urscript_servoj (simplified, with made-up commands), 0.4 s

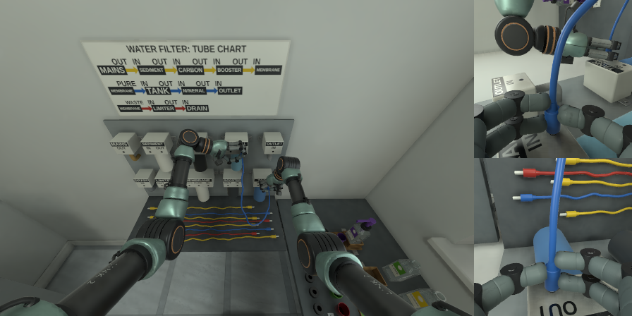R joints 37 -3 62 9 -86 -91, 651 -161 194, 20 20 -96, -8 98 19, 6, tips 0 -13 130, 12 9 130, -12 11 131. L joints 43 -7 70 56 -89 -72, 650 -27 427, 16 -89 -44, 8 45 -89, 6, tips 0 12 129, 12 -10 130, -12 -12 131. Torso joints 891. Base. Head 0 41. Camera 137 0 861, 75 0 -66, 0 -100 0
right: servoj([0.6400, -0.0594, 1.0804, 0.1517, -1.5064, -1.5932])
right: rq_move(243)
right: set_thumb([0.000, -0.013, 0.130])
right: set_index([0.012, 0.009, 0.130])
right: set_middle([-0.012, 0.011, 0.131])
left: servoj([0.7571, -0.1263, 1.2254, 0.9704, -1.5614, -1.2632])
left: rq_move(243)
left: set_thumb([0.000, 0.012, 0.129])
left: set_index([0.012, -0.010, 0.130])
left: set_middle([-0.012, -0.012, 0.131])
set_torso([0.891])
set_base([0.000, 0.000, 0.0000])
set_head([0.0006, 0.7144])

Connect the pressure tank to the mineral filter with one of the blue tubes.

right: servoj([0.7406, -0.0545, 0.9011, 0.1603, -1.4319, -1.6027])
right: rq_move(255)
right: set_thumb([0.000, 0.009, 0.112])
right: set_index([0.012, -0.008, 0.119])
right: set_middle([-0.012, -0.009, 0.118])
left: servoj([0.8415, -0.1126, 1.0624, 0.9896, -1.5160, -1.3223])
left: rq_move(254)
left: set_thumb([0.000, -0.010, 0.112])
left: set_index([0.012, 0.007, 0.119])
left: set_middle([-0.012, 0.009, 0.118])
set_base([-0.001, 0.000, -0.0004])
set_head([0.0012, 0.7164])
